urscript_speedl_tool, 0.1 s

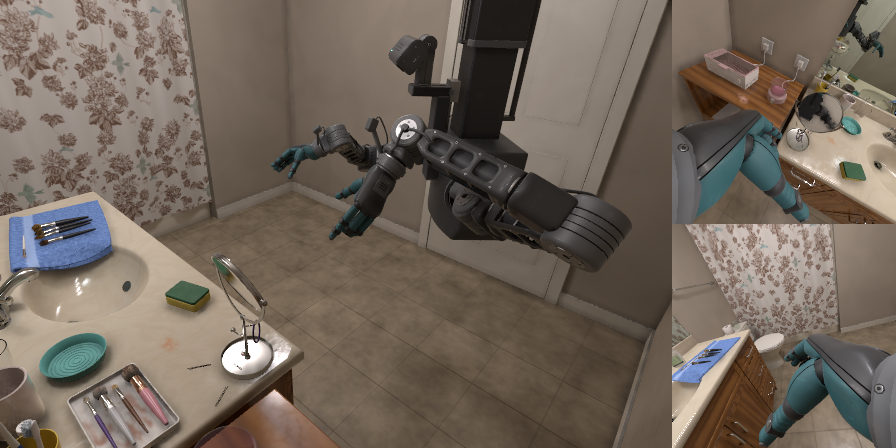R -174 508 1290, -64 63 -44, -55 2 83, 96, tips 15 -12 123, 21 106 124, 4 106 125, -13 107 122. L 11 397 756, -65 69 31, 10 -34 94, 82, tips 15 12 123, 18 -106 124, 4 -65 114, -14 -72 119. Base. Camera 690, 1 48 87, 100 -2 0

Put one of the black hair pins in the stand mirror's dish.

speedl(in_tool([0.000, 0.000, 0.000, 0.00, 0.00, 0.00]), a=5) # right
rq_move(0) # right
set_thumb([0.000, 0.000, 0.000]) # right
set_index([0.000, 0.000, 0.000]) # right
set_middle([0.000, 0.000, 0.000]) # right
set_ring([0.000, 0.000, 0.000]) # right
speedl(in_tool([0.000, 0.000, 0.000, 0.00, 0.00, 0.00]), a=5) # left
rq_move(66) # left
set_thumb([0.000, 0.000, 0.000]) # left
set_index([0.000, 0.000, 0.000]) # left
set_middle([0.004, 0.008, -0.012]) # left
set_ring([0.010, 0.003, -0.081]) # left
set_base([0.000, 0.000, 0.00])
